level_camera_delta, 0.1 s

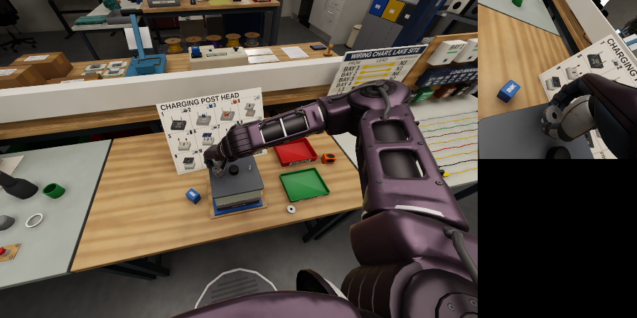R -77 470 332, 0 100 -1, -79 0 61, 23, tips 13 19 104, 20 54 106, 5 56 105, -9 35 47, -18 35 43. Base. Head -13 52. Camera 645, 0 78 62, 100 0 0

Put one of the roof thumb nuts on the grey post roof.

R500502500499500502485t502513497i499492498m500494498r500499500l500499501 B500500500
